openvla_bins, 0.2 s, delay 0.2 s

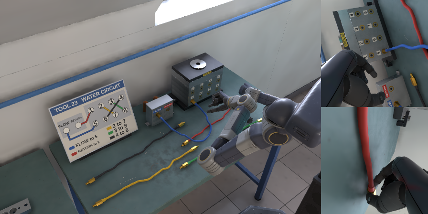R 542 -76 1897, 64 9 76, -68 -40 62, 2, tips 15 35 124, 16 62 126, 6 43 72, -10 40 64, -21 40 58. L 247 5 1567, -80 34 49, -25 55 -80, 19, tips 15 -23 125, 15 -70 125, 6 -43 74, -10 -40 66, -21 -39 60. Base. Camera 1220, 0 -75 -67

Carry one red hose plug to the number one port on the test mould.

128 125 125 128 128 128 0 128 128 128 128 128 128 128 128 127 128 128 127 128 128 127 128 128 128 128 128 128 49 128 128 128 128 128 128 128 128 128 128 128 128 128 128 128 128 128 128
